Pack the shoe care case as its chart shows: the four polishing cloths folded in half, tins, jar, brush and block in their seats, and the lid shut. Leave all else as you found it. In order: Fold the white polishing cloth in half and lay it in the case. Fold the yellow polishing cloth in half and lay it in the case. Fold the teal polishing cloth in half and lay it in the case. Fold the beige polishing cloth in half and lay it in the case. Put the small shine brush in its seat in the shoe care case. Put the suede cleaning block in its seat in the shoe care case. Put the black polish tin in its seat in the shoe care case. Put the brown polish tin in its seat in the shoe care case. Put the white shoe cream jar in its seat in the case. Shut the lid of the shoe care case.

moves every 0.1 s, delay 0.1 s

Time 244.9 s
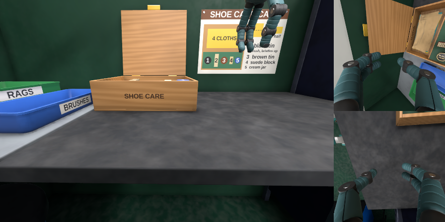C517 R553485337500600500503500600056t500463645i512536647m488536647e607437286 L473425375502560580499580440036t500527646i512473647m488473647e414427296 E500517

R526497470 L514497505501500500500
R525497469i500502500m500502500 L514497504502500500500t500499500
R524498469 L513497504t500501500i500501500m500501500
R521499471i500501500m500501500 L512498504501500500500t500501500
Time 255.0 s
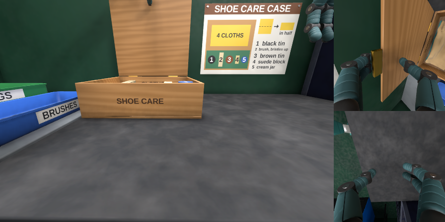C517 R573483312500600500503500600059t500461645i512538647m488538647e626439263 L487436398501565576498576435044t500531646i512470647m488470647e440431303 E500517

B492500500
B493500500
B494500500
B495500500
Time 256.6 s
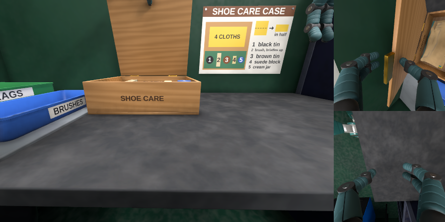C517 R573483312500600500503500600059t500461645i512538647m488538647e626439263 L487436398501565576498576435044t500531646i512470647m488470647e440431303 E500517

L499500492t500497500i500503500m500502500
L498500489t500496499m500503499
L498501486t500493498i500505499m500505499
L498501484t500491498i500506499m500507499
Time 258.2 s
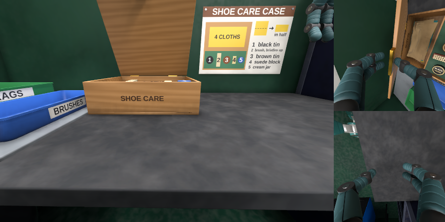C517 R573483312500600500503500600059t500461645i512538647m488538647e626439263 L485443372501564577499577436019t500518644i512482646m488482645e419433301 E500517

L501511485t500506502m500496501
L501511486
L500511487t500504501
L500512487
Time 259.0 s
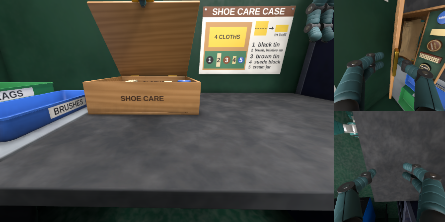C517 R573483312500600500503500600059t500461645i512538647m488538647e626439263 L485453360501564577499577436027t500525647i512480647m488480646e413436300 E500517

L500514490t500496499
L500515490t500496499
L500515490t500496499
L500515490
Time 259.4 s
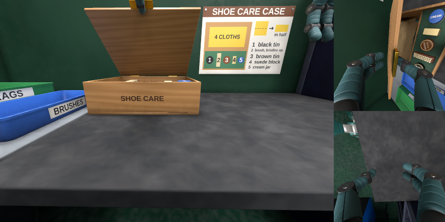C517 R573483312500600500503500600059t500461645i512538647m488538647e626439263 L485460355501564577499577436025t500523646i512480647m488480646e411438300 E500517

L500515491t500497499
L500516491t500497499
L500516491
L501516492
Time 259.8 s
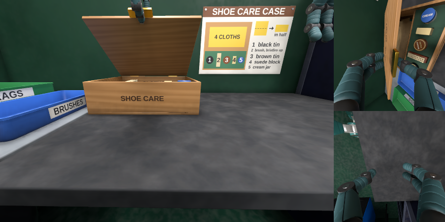C517 R573483312500600500503500600059t500461645i512538647m488538647e626439263 L485467350501564577499577436024t500521646i512480647m488480646e409441300 E500517

L501516492
L500517493
L500517493
L500516493
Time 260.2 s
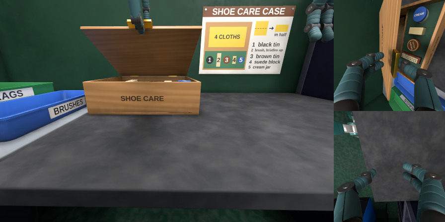C517 R573483312500600500503500600059t500461645i512538647m488538647e626439263 L485474347501564577499577436024t500521645i512480647m488480646e409444301 E500517

L500516494
L500517494
L500517494
L500518495
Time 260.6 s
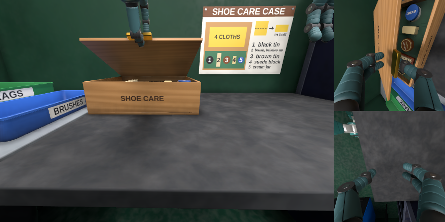C517 R573483312500600500503500600059t500461645i512538647m488538647e626439263 L485481344501564577499577436024t500521645i512480647m488480646e408447302 E500517

L500517496
L500516496
L500515496
L500512497
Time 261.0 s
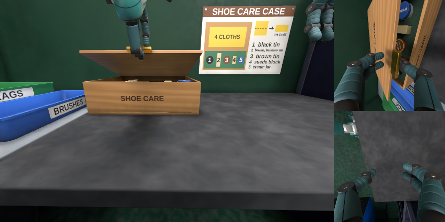C517 R573483312500600500503500600059t500461645i512538647m488538647e626439263 L485489342501564577499577436024t500521645i512480647m488480646e408451303 E500517

L501509498t500499499
hold
L500501500
Lt500499500
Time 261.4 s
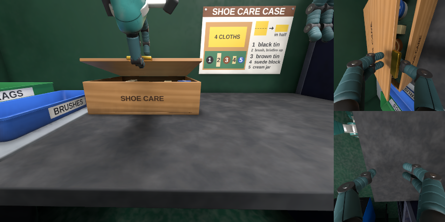C517 R573483312500600500503500600059t500461645i512538647m488538647e626439263 L485493341501564576499576436024t500521645i512480647m488480646e409454303 E500517

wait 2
L500502499t500498500
L500504498
L500505498
L500505498
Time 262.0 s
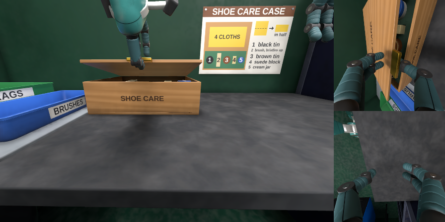C517 R573483312500600500503500600059t500461645i512538647m488538647e626439263 L485494340501564577499577436024t500521646i512480647m488480646e409454303 E500517

L500505498
L500505498
L500505498
L500505498501500500500
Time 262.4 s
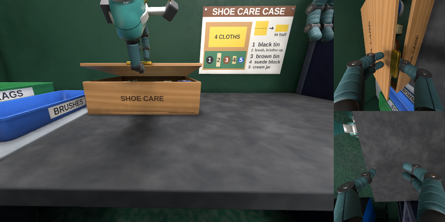C517 R573483312500600500503500600059t500461645i512538647m488538647e626439263 L485497340501564576499576436024t500521646i512480647m488480646e409456304 E500517

L500505498
L500505498
L500505498
L500505498
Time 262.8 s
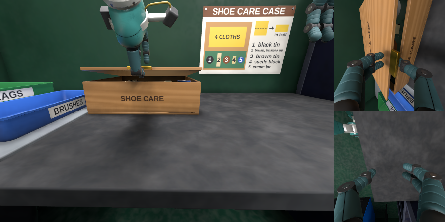C517 R573483312500600500503500600059t500461645i512538647m488538647e626439263 L485499339501564577499577436024t500521646i512480647m488480646e409457304 E500517

L500505499
L500505499
L500505499
L500505500
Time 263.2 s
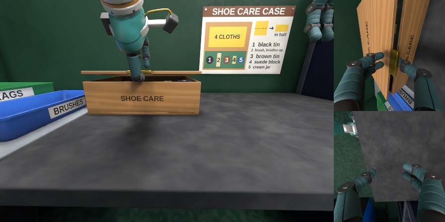C517 R573483312500600500503500600059t500461645i512538647m488538647e626439263 L485502338501564577499577436024t500521646i512480647m488480646e409459304 E500517

L500503500
hold
hold
L500500500
L500501500
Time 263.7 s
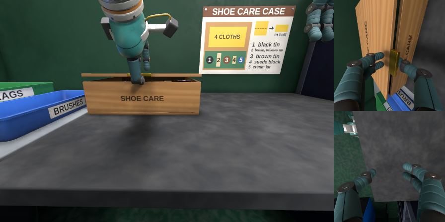C517 R573483312500600500503500600059t500461645i512538647m488538647e626439263 L485503338501564577499577436024t500521646i512480647m488480646e409459304 E500517

L500502500
L500502500499500500500
L500502500
L500502500t500499499
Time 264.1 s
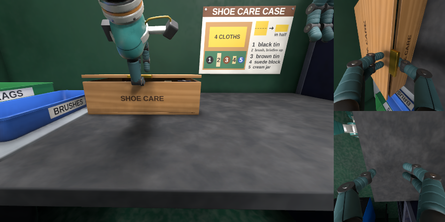C517 R573483312500600500503500600059t500461645i512538647m488538647e626439263 L485504338501564577499577436024t500521646i512480647m488480646e409460304 E500517

L500502500
L500502500
L500502500t500498499
L500502500
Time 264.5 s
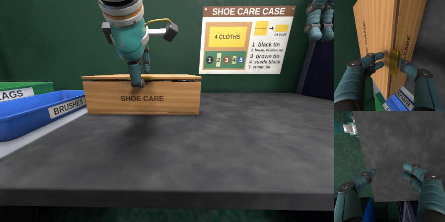C517 R573483312500600500503500600059t500461645i512538647m488538647e626439263 L485505338501564577499577436024t500522645i512480647m488480646e409460304 E500517

L500502500
L500502500t500498500
hold
L500500499
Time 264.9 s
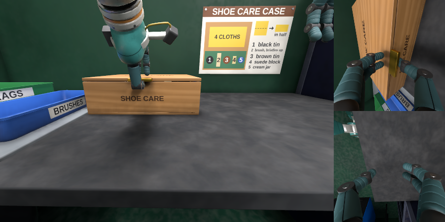C517 R573483312500600500503500600059t500461645i512538647m488538647e626439263 L485506338501564577499577436024t500521645i512480647m488480646e409461304 E500517

hold
L500500500
hold
Lt500499500i500499500m500499500
Lt500500499
Lt500501500i500498500m500498500
L500500500
Lt500502500i500498500m500498500
L500501500
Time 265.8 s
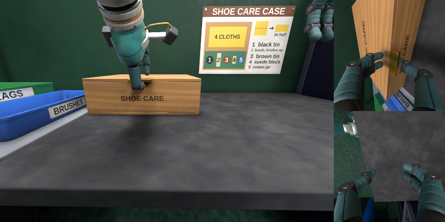C517 R573483312500600500503500600059t500461645i512538647m488538647e626439263 L485506338501564577499577436028t500523645i512478647m488478646e409461304 E500517

Lt500503500i500498500m500498500
Lt500502500
Lt500502500i500498500m500498500
L500501500
hold
Li500499500
hold
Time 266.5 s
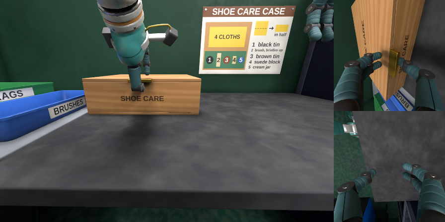C517 R573483312500600500503500600059t500461645i512538647m488538647e626439263 L485507338501564577499577436034t500526645i512475647m488475646e409462304 E500517

hold
L500500495t500501500i500499500m500499500
L499500489t500503500i500497500m500497500
L499499483500500501500m500497500
L499498480499500501500t500504500i500496500m500496500
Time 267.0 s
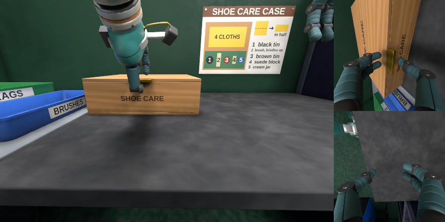C517 R573483312500600500503500600059t500461645i512538647m488538647e626439263 L484507335501564577499577436037t500528645i512473647m488474646e409462305 E500517

L498497480498500500500t500503500i500497500m500496500
L495495482496500500500t500504500i500496500m500496500
L490490484493500500500t500504500i500496500m500496500e491485494
L487484485492500500500t500504500i500496500m500496500e484482492
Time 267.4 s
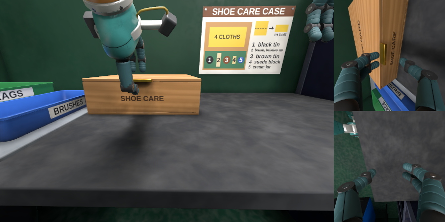C517 R573483312500600500503500600059t500461645i512538647m488538647e626439263 L482505326501568573498573432045t500532645i512470647m488469646e410461305 E500517

Re500501500 L484482487491500500500t500504500i500496500m500496500e482483489
L483482488491500500500t500504500i500496500m500496500
L483481490491500500500i500496500m500496500
L483486491489500501500t500504500i500496500m500496500
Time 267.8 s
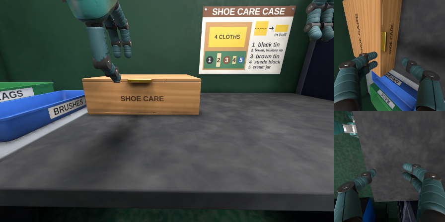C517 R573483312500600500503500600059t500461645i512538647m488538647e626439262 L475497321501577564498564423054t500536645i512465647m488465646e402453300 E500517

L483485492489500500500
L483484492489500500500t500504500i500496500m500496500
L482485493490500500500
L481485493490500500500t500504500i500496500m500496500
